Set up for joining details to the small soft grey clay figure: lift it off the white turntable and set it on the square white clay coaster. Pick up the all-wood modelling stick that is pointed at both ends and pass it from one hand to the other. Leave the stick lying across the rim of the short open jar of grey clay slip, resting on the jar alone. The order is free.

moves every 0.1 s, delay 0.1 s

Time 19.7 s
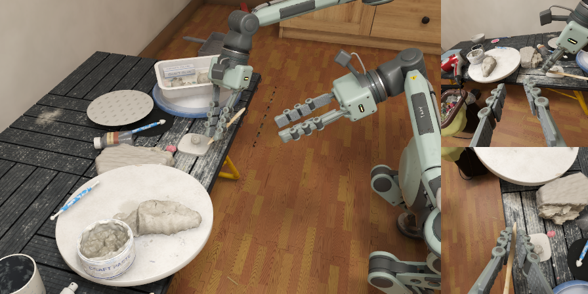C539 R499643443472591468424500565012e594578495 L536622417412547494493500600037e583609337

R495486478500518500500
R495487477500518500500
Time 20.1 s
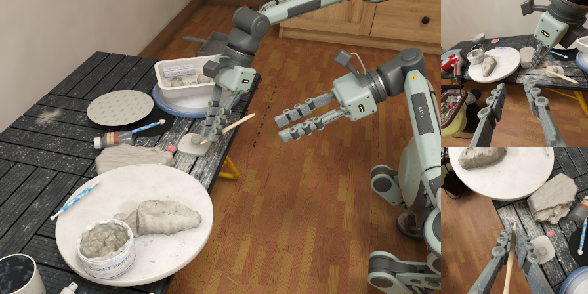C539 R497637433465591477444500583012e591574490 L536622417412547494493500600037e583609337

R495486478500518500500
R495486478500518500500
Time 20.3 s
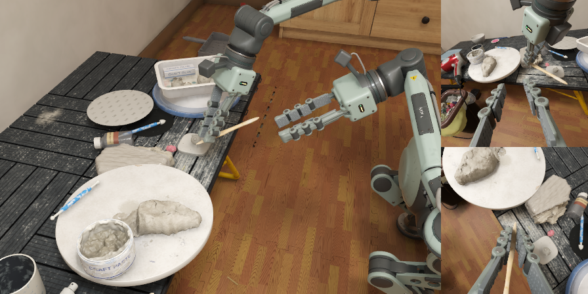C539 R495633428462591482456500590012e589572486 L536622417412547494493500600037e583609337

R495486478500518500500
R495487478500517500500
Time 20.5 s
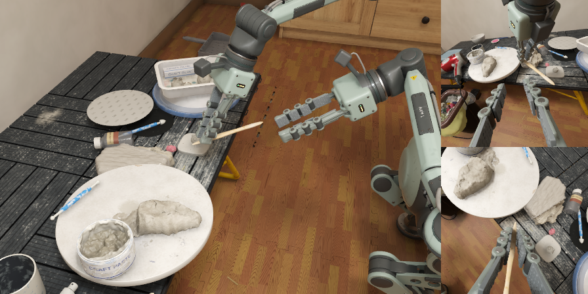C539 R494630423460591487469500595012e587570480 L536621417412547494493500600037e583609337

R495487480500516500500
R497490484499513500500
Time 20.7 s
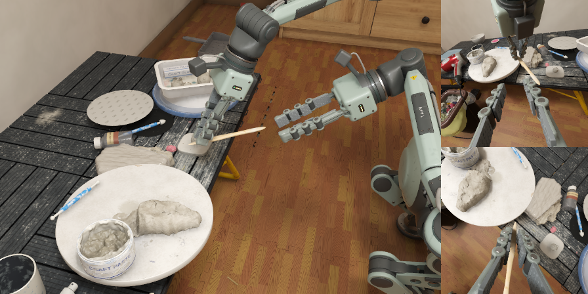C539 R493628418459591493482500598012e586568473 L536621417412547494493500600037e583609337

R498493489500509501500
R498497494500505501500
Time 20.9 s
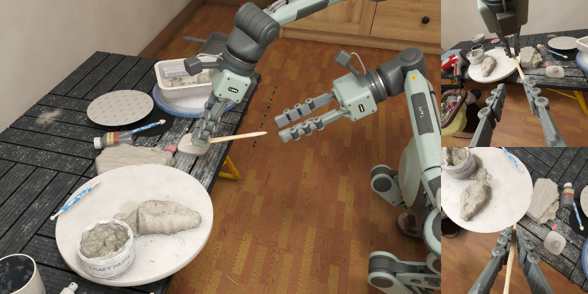C539 R493625415458591496491500600012e585567469 L536621417412547494493500600037e583609337

hold
R500500500
